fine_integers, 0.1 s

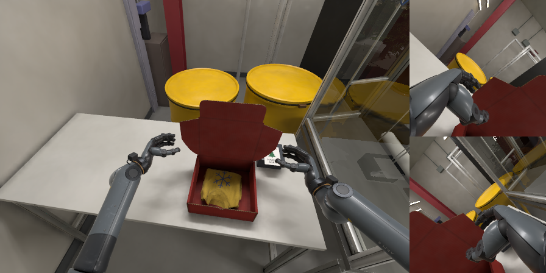R 578 -231 240, 51 85 -15, 85 -52 -6, 58, tips 17 10 124, 27 84 125, 6 85 125, -16 85 121. L 587 187 237, 46 -87 -14, -88 -48 7, 56, tips 17 -13 124, 27 -86 125, 6 -84 124, -16 -85 121. Base. Head 7 46. Camera 130 10 769, 69 8 -72, 12 -99 0
57800,-23051,23954,-17433,-9197,-14567,5782,1680,1003,12394,2691,8368,12485,560,8502,12454,-1600,8505,12120,58716,18665,23659,17068,-9470,14158,5561,1701,-1283,12355,2710,-8566,12477,560,-8421,12432,-1599,-8500,12123,0,0,0,1190,7999

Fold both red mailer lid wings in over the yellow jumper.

58002,-23175,24288,-17648,-7922,-14868,5589,1675,1079,12393,2706,8328,12486,560,8350,12452,-1611,8422,12119,58976,18790,23980,17333,-8126,14472,5223,1703,-1239,12348,2711,-8233,12477,560,-8393,12429,-1610,-8420,12123,-2,0,4,1186,8000
